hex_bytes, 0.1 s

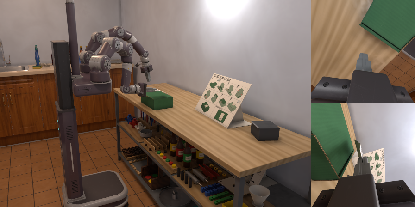R -13 453 1924, 91 12 39, 11 -99 5, 0. L -61 434 2202, 16 98 8, -66 16 -73, 0. Base. Camera 602, 0 28 96, 100 1 0

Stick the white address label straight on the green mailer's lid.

8EC7F48357FE82C7F8FFF7F17D28087FD800868FFF800800800
